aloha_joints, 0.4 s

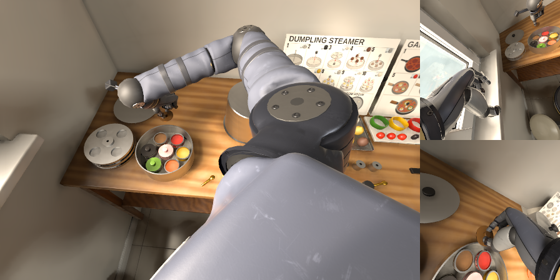R joints 66 54 -87 109 45 -106 134, 481 -344 988, 0 0 -100, 18 -98 0, 5, tips 15 32 124, 16 59 125, 7 45 63, -10 42 56, -22 42 51. L joints 72 77 -45 127 97 -78 11, 420 260 1256, 0 0 -100, -77 63 0, 40, tips 15 -9 124, 15 -84 126, 6 -44 74, -10 -40 66, -21 -39 59. Torso joints 832. Base. Head -56 58. Camera 88 -57 1528, 30 -44 -85, -83 -56 0
[1.264, 1.347, -0.789, 2.210, 1.692, -1.363, 0.187, 0.41, 0.015, -0.009, 0.124, 0.015, -0.084, 0.126, 0.006, -0.044, 0.074, -0.010, -0.040, 0.066, -0.021, -0.039, 0.059, 1.152, 0.949, -1.516, 1.894, 0.789, -1.846, 2.342, 0.05, 0.015, 0.032, 0.124, 0.016, 0.059, 0.125, 0.007, 0.045, 0.063, -0.010, 0.042, 0.056, -0.022, 0.042, 0.051, 0.832, 0.000, 0.000, 0.000, -0.976, 1.013]

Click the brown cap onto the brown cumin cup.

[1.264, 1.345, -0.790, 2.212, 1.690, -1.363, 0.190, 0.41, 0.015, -0.009, 0.124, 0.015, -0.084, 0.126, 0.006, -0.044, 0.074, -0.010, -0.040, 0.065, -0.021, -0.039, 0.059, 1.094, 0.810, -1.548, 1.901, 0.736, -1.877, 2.425, 0.00, 0.017, 0.049, 0.119, 0.019, 0.043, 0.119, 0.007, 0.045, 0.062, -0.011, 0.043, 0.056, -0.021, 0.041, 0.052, 0.832, 0.000, 0.000, 0.000, -0.975, 1.012]
